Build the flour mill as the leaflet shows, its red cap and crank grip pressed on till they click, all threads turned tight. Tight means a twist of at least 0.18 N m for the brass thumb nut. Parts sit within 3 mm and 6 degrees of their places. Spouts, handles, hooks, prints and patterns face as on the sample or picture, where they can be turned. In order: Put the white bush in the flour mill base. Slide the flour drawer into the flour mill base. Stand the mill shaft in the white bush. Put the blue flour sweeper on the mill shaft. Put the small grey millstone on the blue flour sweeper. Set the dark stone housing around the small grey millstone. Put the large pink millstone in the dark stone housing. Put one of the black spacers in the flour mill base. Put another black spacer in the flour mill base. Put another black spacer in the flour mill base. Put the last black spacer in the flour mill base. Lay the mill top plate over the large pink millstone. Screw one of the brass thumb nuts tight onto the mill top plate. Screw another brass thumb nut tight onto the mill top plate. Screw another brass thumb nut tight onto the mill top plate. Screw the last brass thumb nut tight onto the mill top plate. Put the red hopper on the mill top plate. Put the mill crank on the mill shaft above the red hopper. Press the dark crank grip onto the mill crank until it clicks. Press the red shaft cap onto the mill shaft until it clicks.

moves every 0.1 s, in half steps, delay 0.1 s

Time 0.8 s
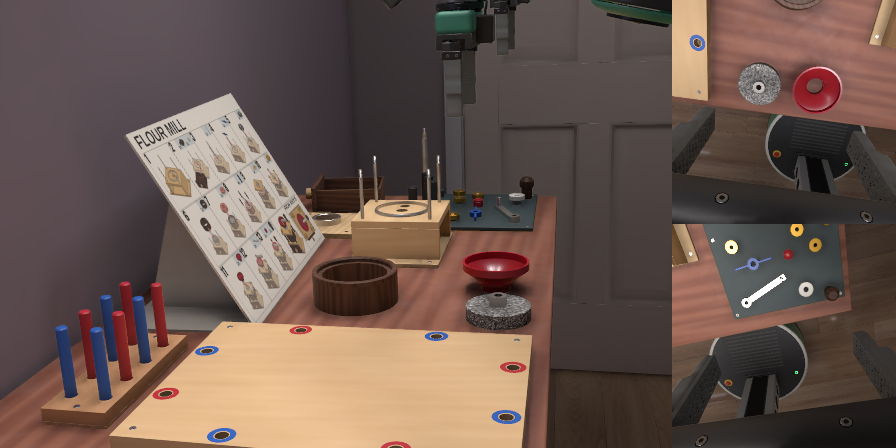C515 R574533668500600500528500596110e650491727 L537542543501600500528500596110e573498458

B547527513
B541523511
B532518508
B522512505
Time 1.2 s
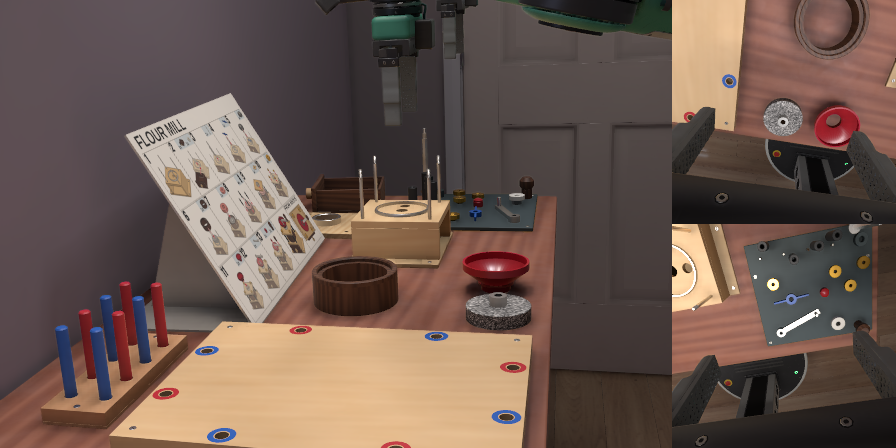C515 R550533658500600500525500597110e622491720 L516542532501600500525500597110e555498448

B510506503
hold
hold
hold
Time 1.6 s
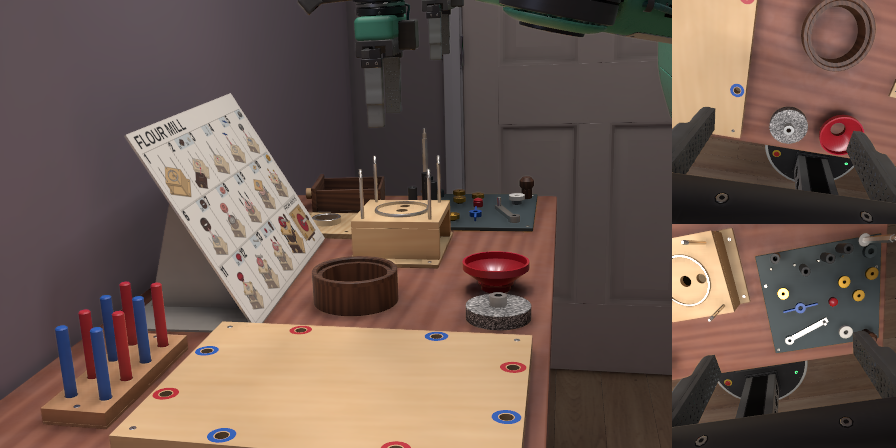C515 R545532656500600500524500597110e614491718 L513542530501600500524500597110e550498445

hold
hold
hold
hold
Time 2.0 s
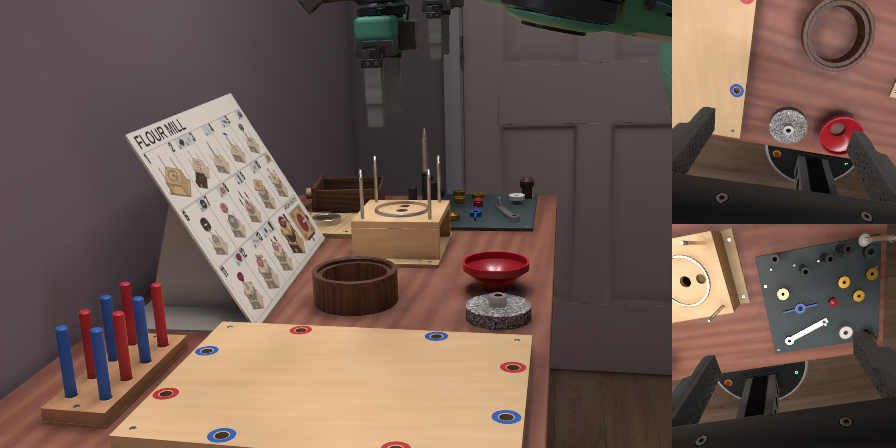C515 R545533656500600500524500597110e614491718 L512542530501600500524500597110e550498445

hold
hold
hold
R504504501500504500460
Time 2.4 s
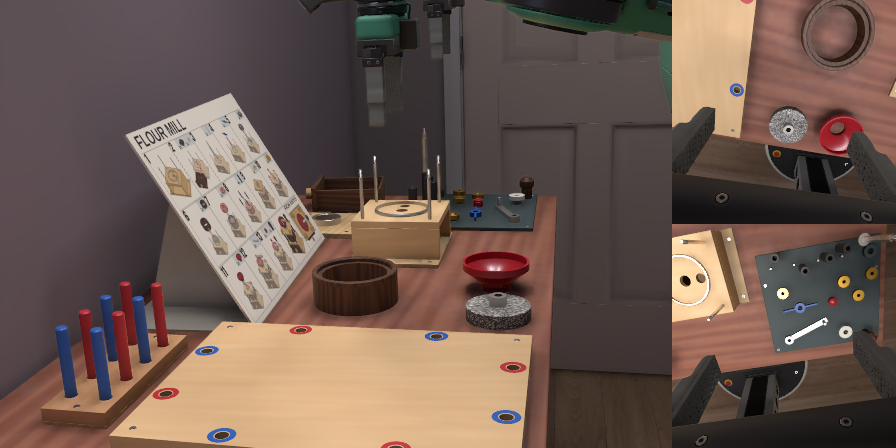C515 R545532656500600500524500597110e614491718 L513542530501600500524500597110e550498445

R509510504500510500460
R519522507500518500460
R525534512500526500463
R532544517500532500500
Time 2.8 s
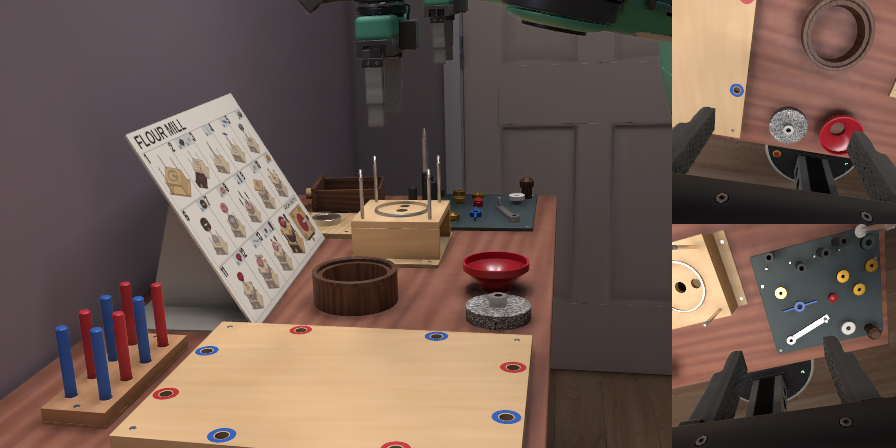C515 R547536657500600500533500594054e616492719 L513542530501600500524500597110e550498445

R534550518500536500500
R536552518500538500500
R536552518500538500500
R538552519500538500500
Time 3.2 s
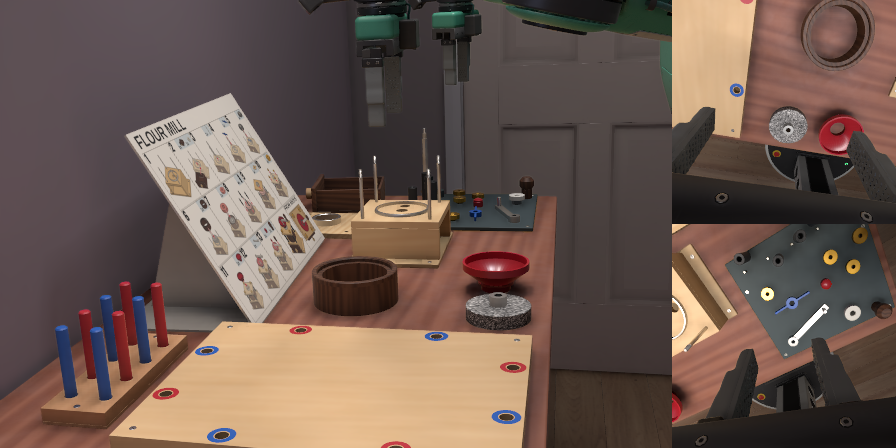C515 R554547661500600500557500582046e622497723 L513542530501600500524500597110e550498445

R538554519500540500500e537520515
R538554519500540500500e536518512
R536552518500538500500
R536554518500538500500
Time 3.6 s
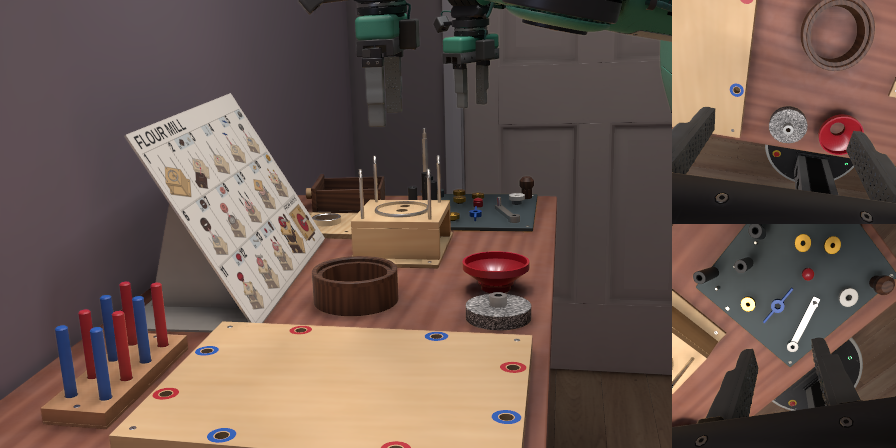C515 R562559666500600500578500562046e631502726 L513542530501600500524500597110e550498445

R536554518500538500500
R538554519500538500500
R538552519500538500500
R538552519500538500500
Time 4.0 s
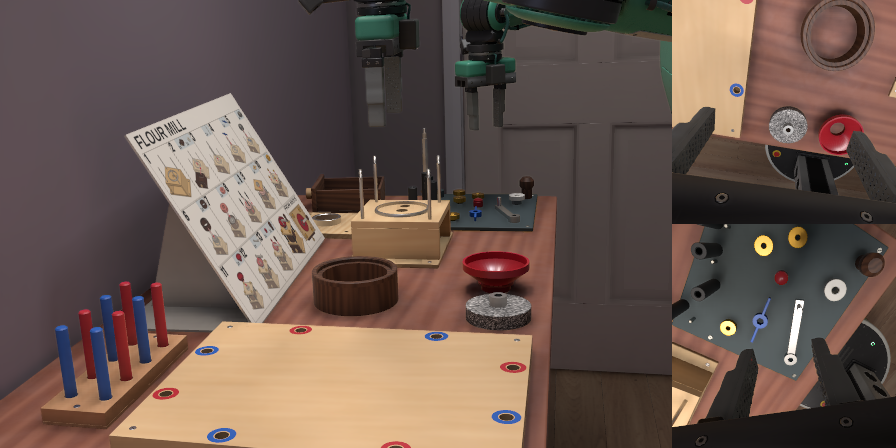C515 R569571670500600500593500538046e640508729 L513542530501600500524500597110e550498445

R536554518500538500500
R536554518502540501500
R536552518502540501500
R534550518499538502500
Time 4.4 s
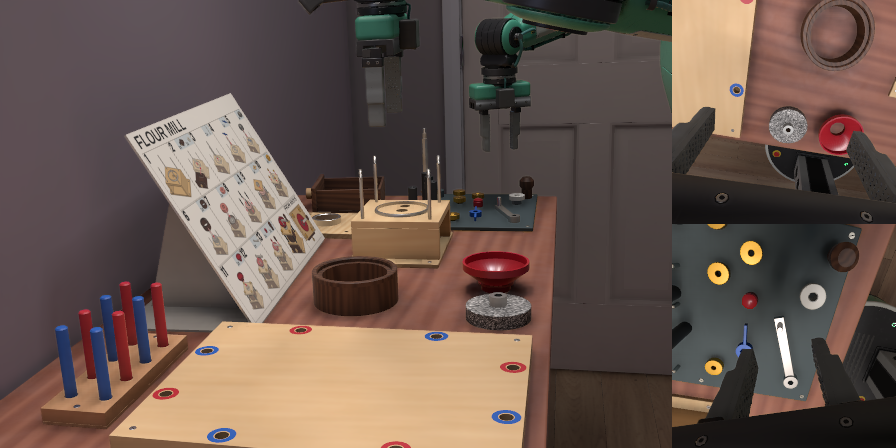C515 R576583674500600501600500509046e648512730 L513542530501600500524500597110e550498445

R534550518500536500500
R533546515500534500500
R527538513500530500500
R520528510500522500500
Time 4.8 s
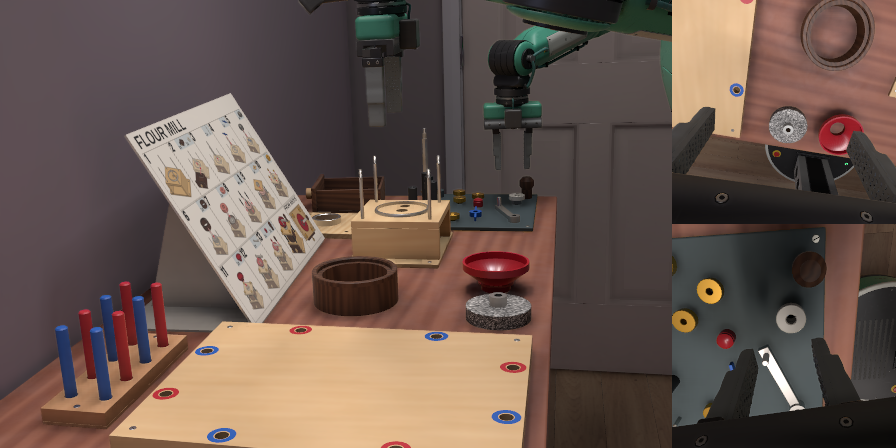C515 R583593678499600500599501483046e656516730 L513542530501600500524500597110e550498445

R511516504500514500500
R506506502
hold
hold
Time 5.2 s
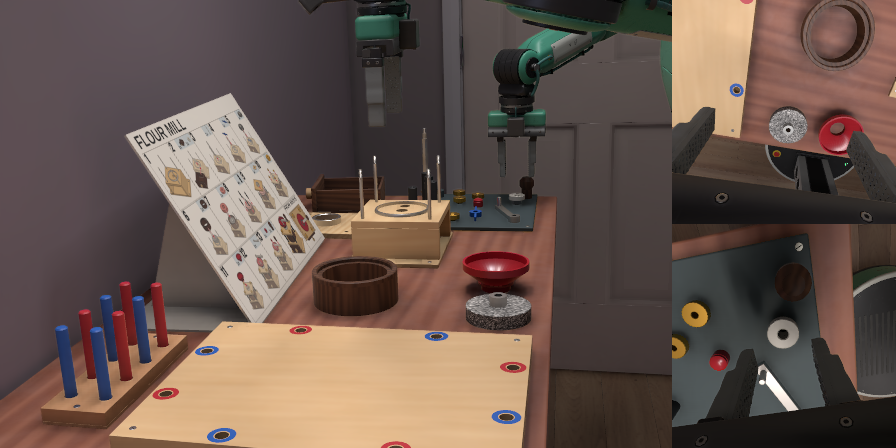C515 R585597679500600500597500475046e659517730 L513542530501600500524500597110e550498445

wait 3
R503496497
hold
hold
R501498498
hold
hold
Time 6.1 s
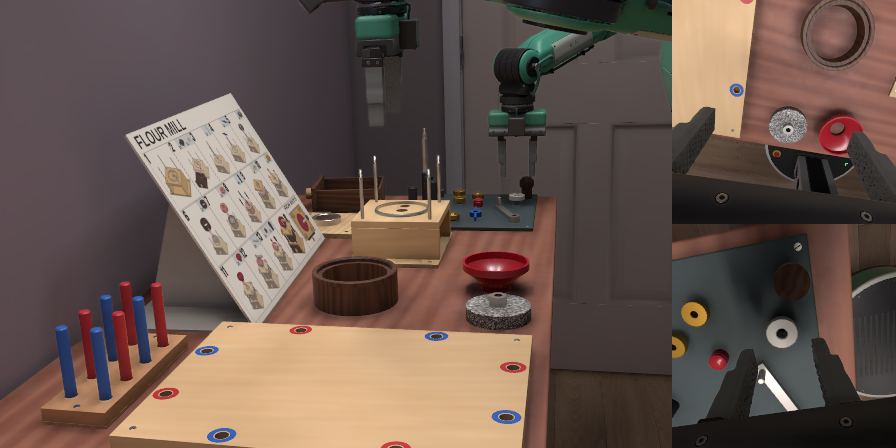C515 R585596679500600500597500475046e659517730 L513542530501600500524500597110e550498445

R502508501
R502520501e487498501
R500538500
R498548499
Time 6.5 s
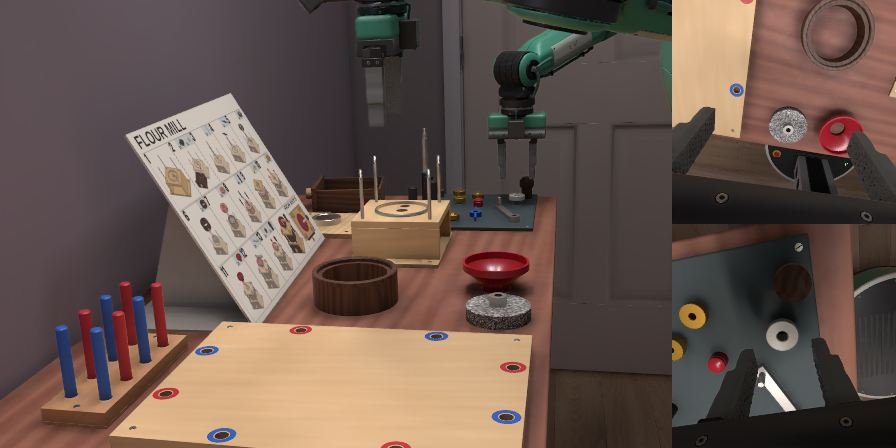C515 R585598679500600500597500475046e658517730 L513542530501600500524500597110e550498445

R501542498
R503528499
R502512501501500503500
hold
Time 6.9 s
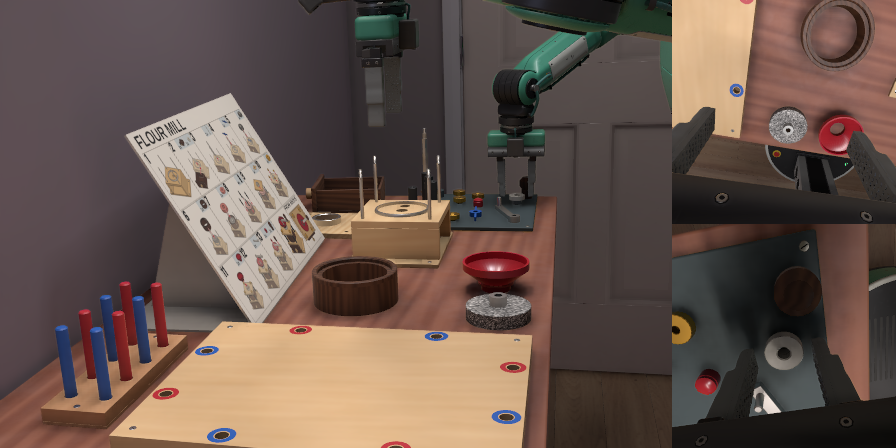C515 R585607679500600500597500475046e655518730 L513542530501600500524500597110e550498445

hold
hold
R501498498500500500460
R503498499500500500460
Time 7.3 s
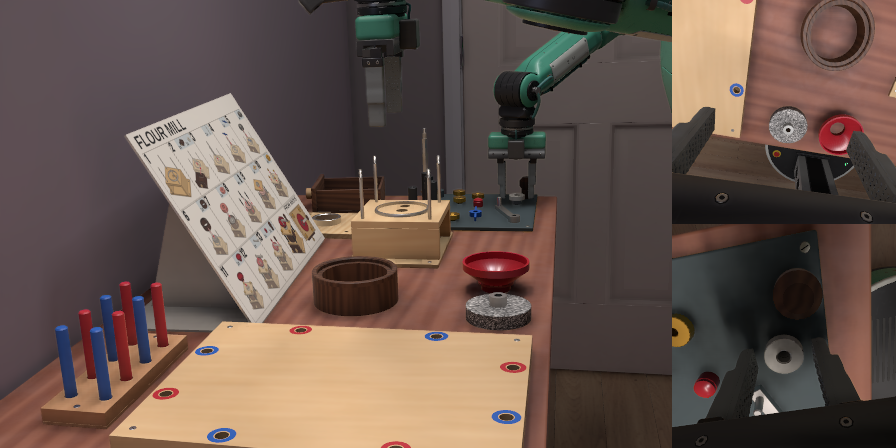C515 R585608679499600501597501475046e655518730 L513542530501600500524500597110e550498445

R503500499500500500465
hold
hold
hold
R501488498
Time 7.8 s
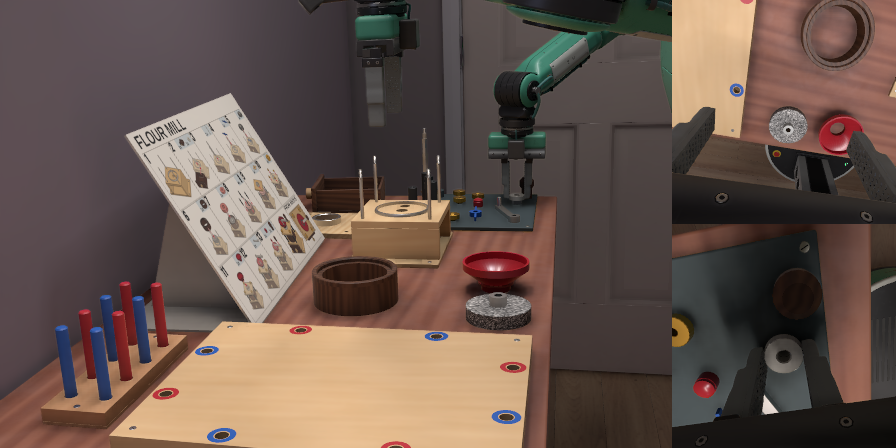C515 R585608679499600501597501475030e655518730 L513542530501600500524500597110e550498445

R500476500
R493464497
R483456493
R458454481
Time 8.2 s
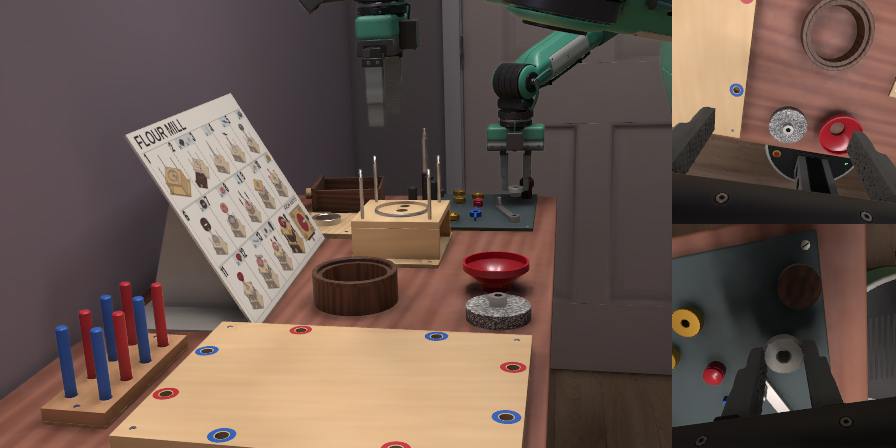C515 R583602679499600500597501475030e656517730 L513542530501600500524500597110e550499445

R436458472
R418464463e398484492
R412470457e391482483
R412472450
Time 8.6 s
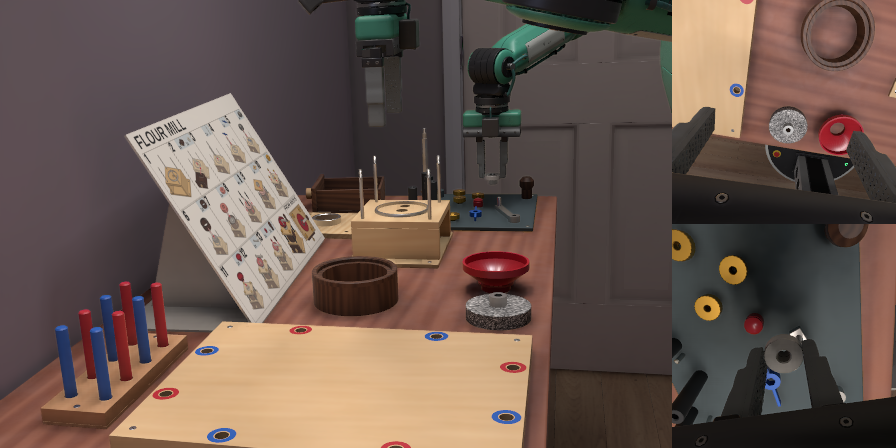C515 R569594672499600500597501475030e642515729 L513542530501600500524500597110e550498445

R417474444
R419476438
R421480434
R425482429
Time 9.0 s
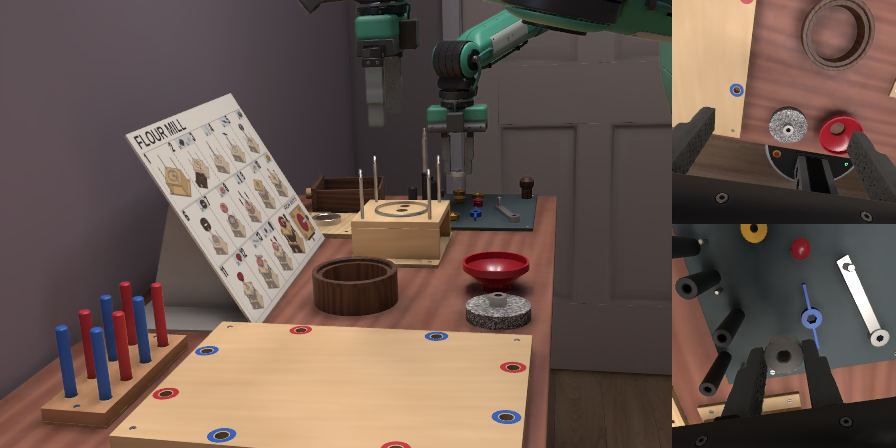C515 R551589660499600500597501475030e620513724 L513542530501600500524500597110e550498445

R431484425e403488447
R435484419
R441486416
R447490412
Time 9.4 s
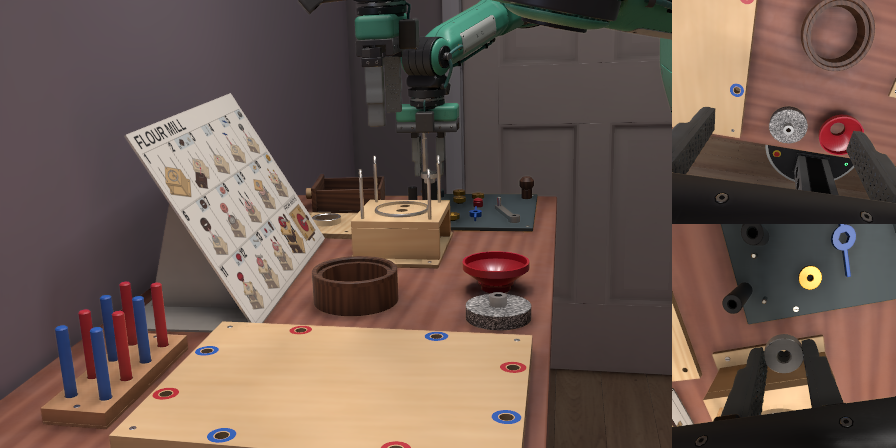C515 R535586644499600501597501475030e599511713 L513542530501600500524500597110e550498445

R451490412
R457492408
R465494413
R475498428
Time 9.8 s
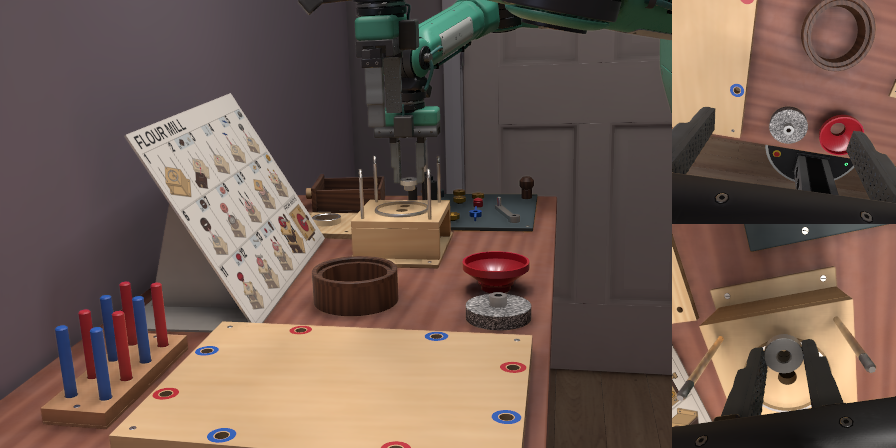C515 R525585625499600500597501475030e583511699 L513542530501600500524500597110e550498445

R484504448e466502456
R491512473
R499516491
R502510501
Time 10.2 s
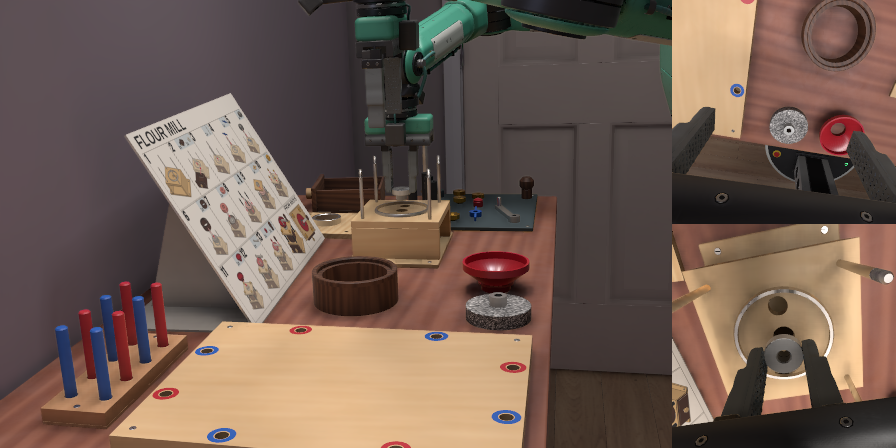C515 R521586615499600501597501475030e575512690 L513542530501600500524500597110e550499445

hold
hold
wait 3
R503500503
hold
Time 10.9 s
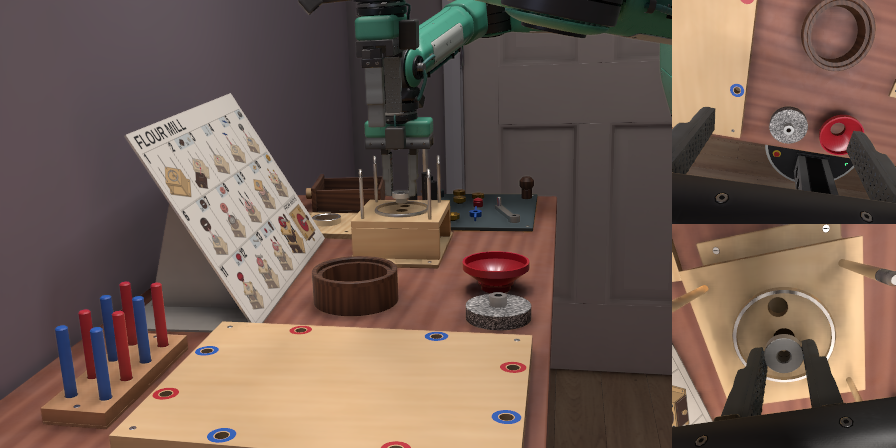C515 R521587615499600500597501475030e575513689 L513542530501600500524500597110e550499445

hold
hold
R504506501
R504516501
R502520501
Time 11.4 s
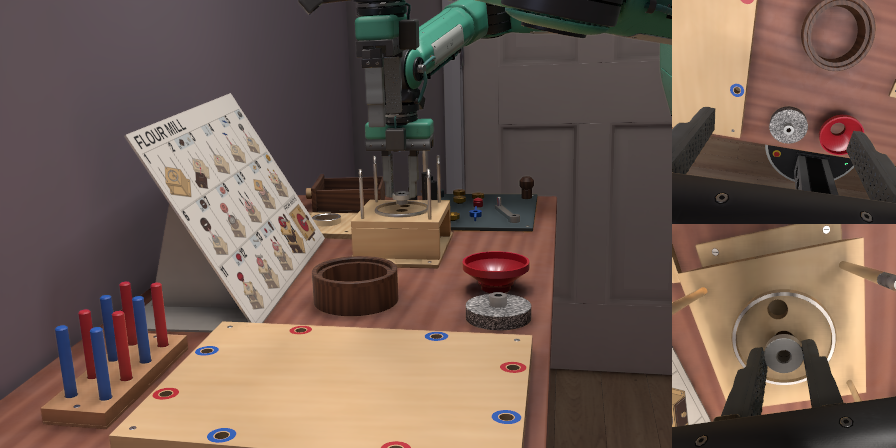C515 R522589615499600500597501475030e575513690 L513542530501600500524500597110e550499445

R502514501502500501500
R502506501
hold
hold
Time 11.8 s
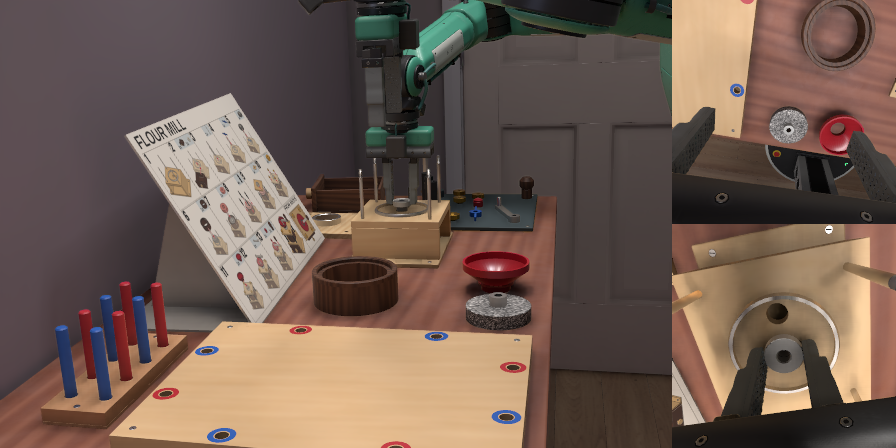C515 R522591615499600501597502475030e575515689 L513542530501600500524500597110e550499445

hold
R502498501
R502492501
R502488501
R502484501
hold
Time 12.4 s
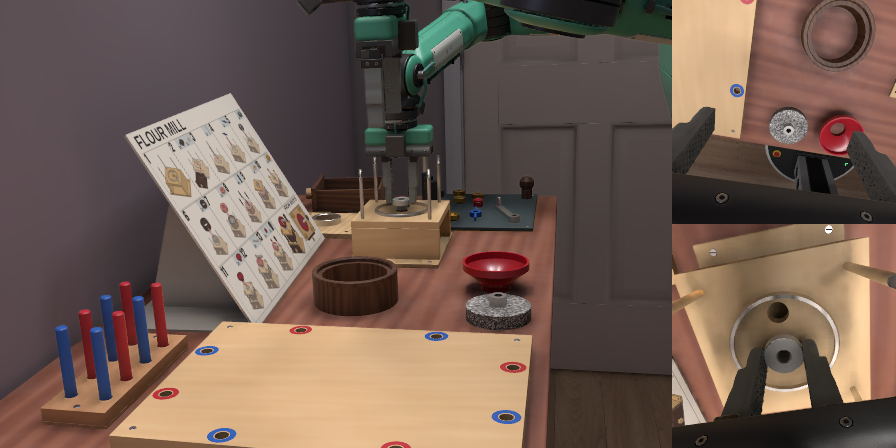C515 R521590615499600501597501475030e575515689 L513542530501600500524500597110e550499445

hold
hold
R502498501
hold
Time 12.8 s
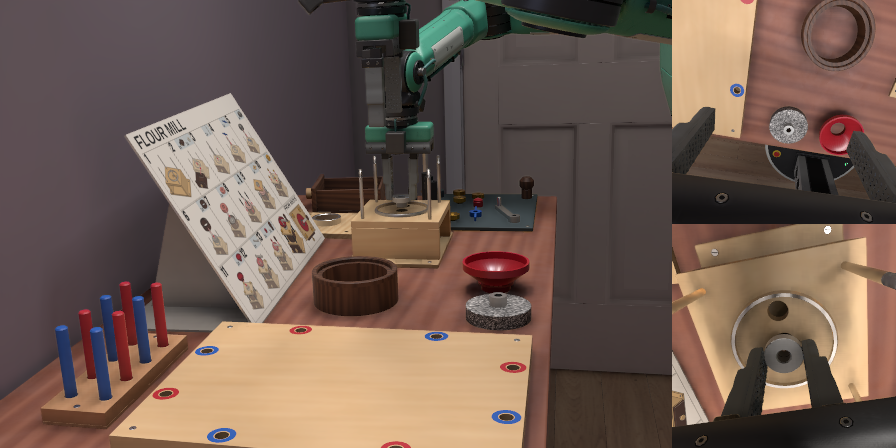C515 R521589615499600501597501475030e575514689 L513542530501600500524500597110e550499445

R504500501
R504506501
R502510501498500499500
R502510501
R502506501
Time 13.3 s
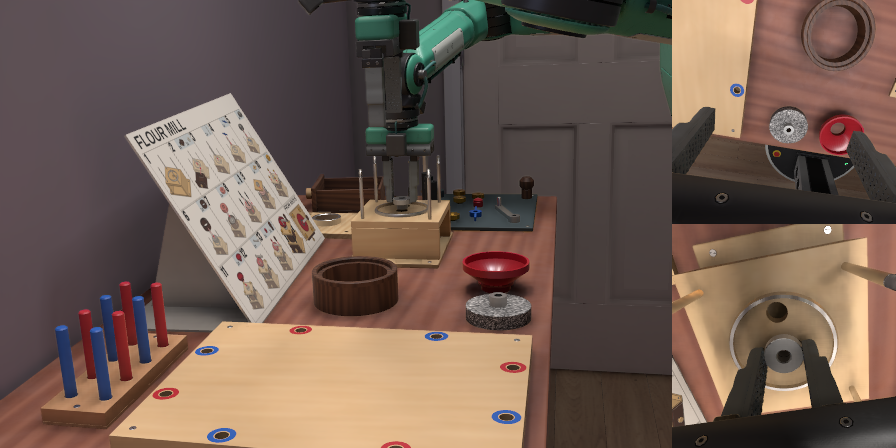C515 R522591615499600501597501475030e575515689 L513542530501600500524500597110e550499445

hold
hold
R502498501
R502492501
R502488501
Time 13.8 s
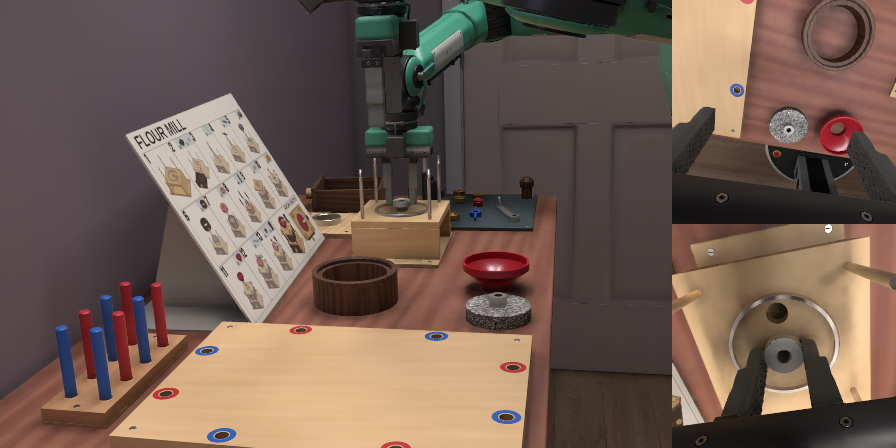C515 R522591615499600500597501475030e575515689 L513542530501600500524500597110e550499445

R502484501
hold
R504496501
hold
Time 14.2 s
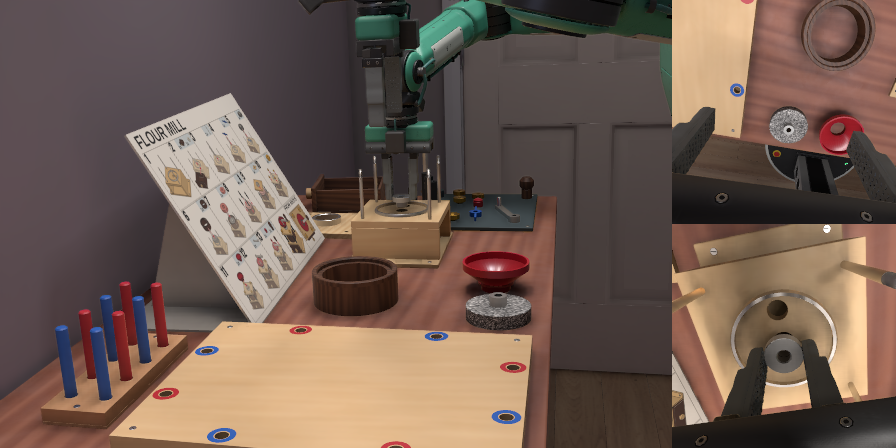C515 R522589615499600500597501475030e575514689 L513542530501600500524500597110e550499445

hold
R502502501
R500508500
R500510500
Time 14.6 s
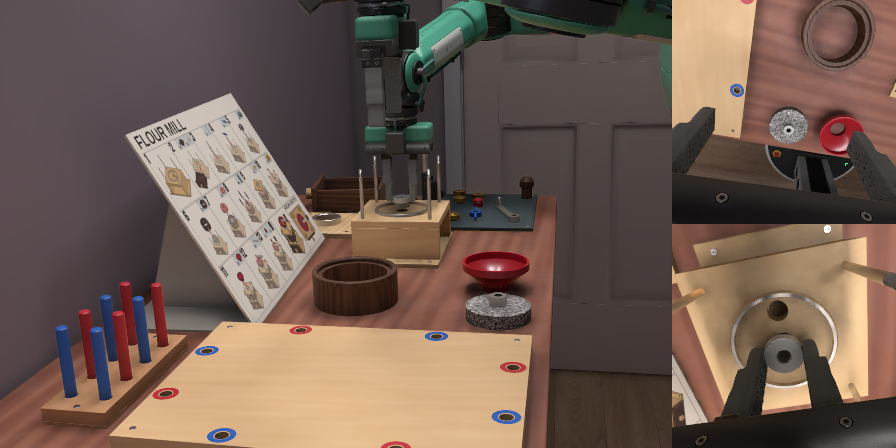C515 R521590615499600500597501475030e575514689 L513542530501600500524500597110e550499445

R502510501
hold
hold
R502498501
R502494501
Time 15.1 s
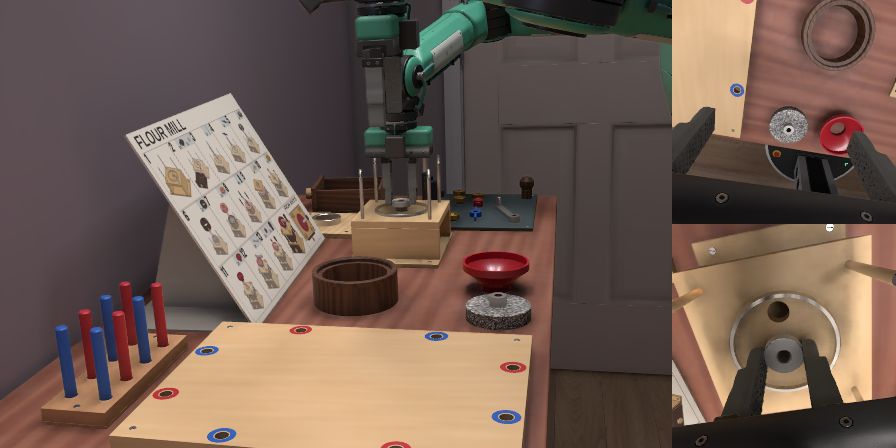C515 R521591615499600500597501475030e575515689 L513542530501600500524500597110e550499445

R502488501
R502484501
hold
hold
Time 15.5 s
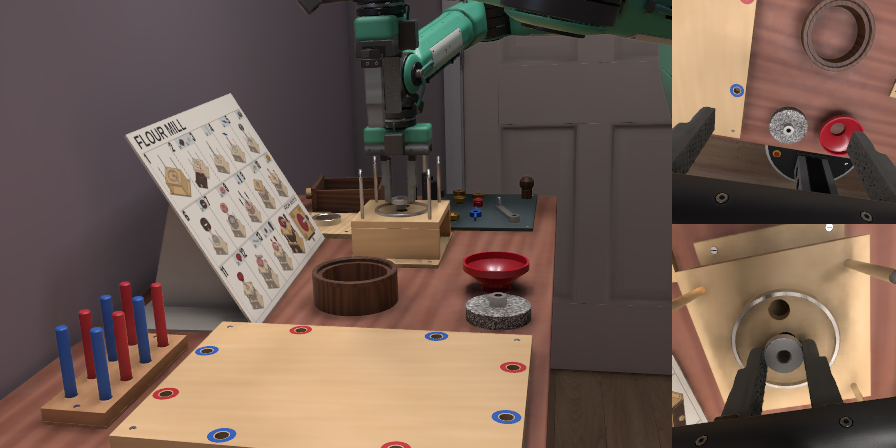C515 R521590615499600500597501475030e575515689 L513542530501600500524500597110e550499445

hold
R504504501
R506506500
R506508500
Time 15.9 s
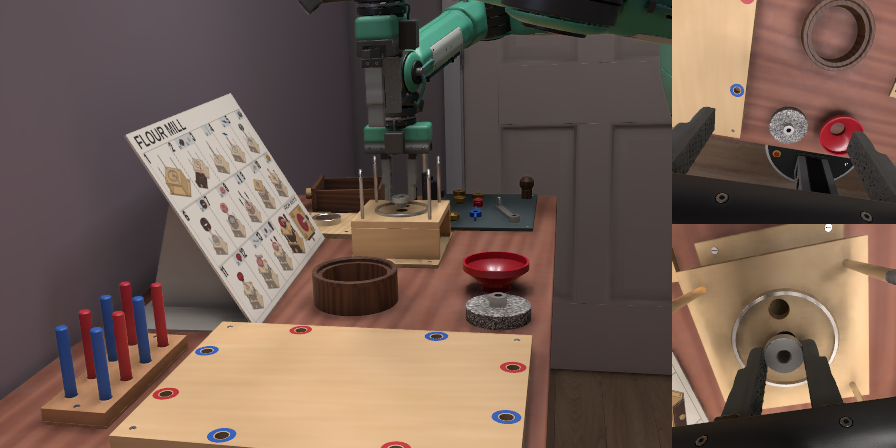C515 R521590615499600500597501475030e575515689 L513542530501600500524500597110e550499445

R504508500
R504506501
hold
hold
R504498501
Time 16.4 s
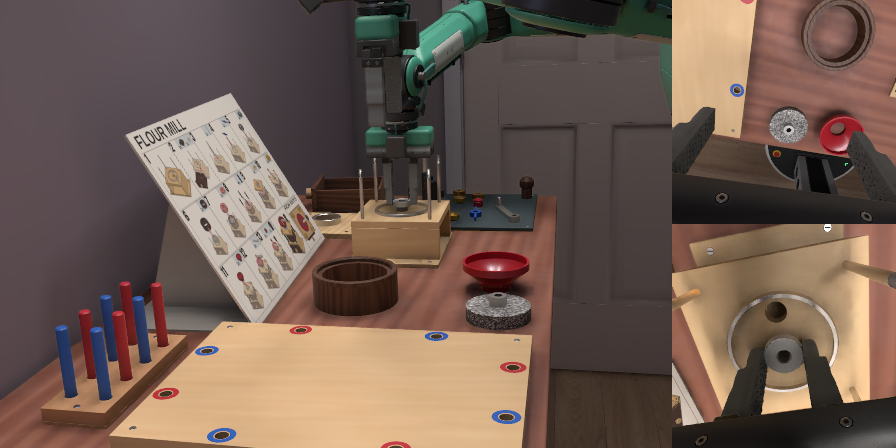C515 R522591615499600500597501475030e575515689 L513542530501600500524500597110e550499445

R504494501
R504488501
R504484501
hold
R502496501
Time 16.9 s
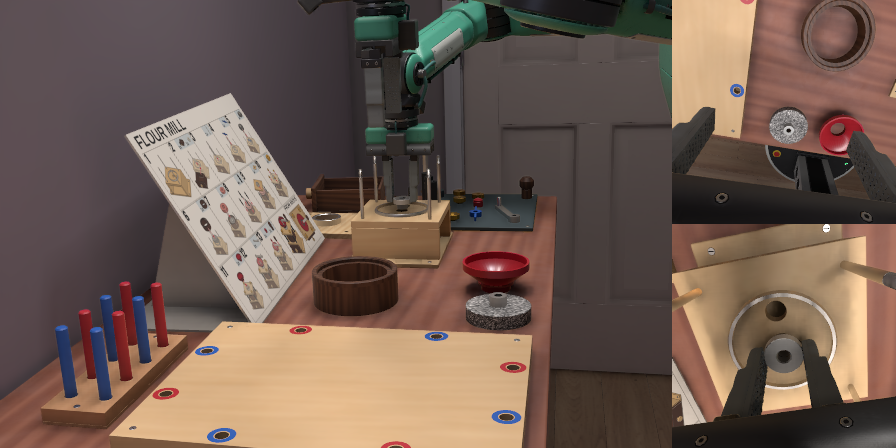C515 R522590615499600500597501475030e575515689 L513542530501600500524500597110e550499445

hold
hold
R501502503
R500506504
